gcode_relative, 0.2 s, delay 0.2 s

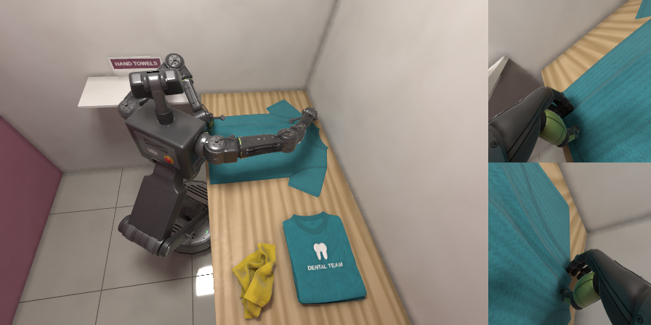R 672 -503 16, 28 -37 -89, 84 53 5, 35, tips 14 24 124, 20 73 125, 4 74 125, -12 72 122, -28 74 109. L 327 -10 15, 6 -8 -100, -89 -46 -2, 32, tips 15 -26 123, 21 -73 125, 4 -73 124, -12 -71 122, -28 -73 109. Base. Camera -452 -531 1020, 53 20 -82, 44 -89 7

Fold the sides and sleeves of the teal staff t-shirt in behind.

T1 G91 G1 X0.0 Y0.0 Z0.0 A0.0 B0.0 C0.0 S53.1
T1 M100 (thumb) 0.5 -1.7 0.0
T1 M100 (index) 0.1 1.9 -0.3
T2 G91 G1 X0.0 Y0.0 Z0.0 A0.0 B0.0 C0.0 S53.8
T2 M100 (thumb) 0.1 3.0 0.4
T2 M100 (middle) -0.5 -1.0 0.1
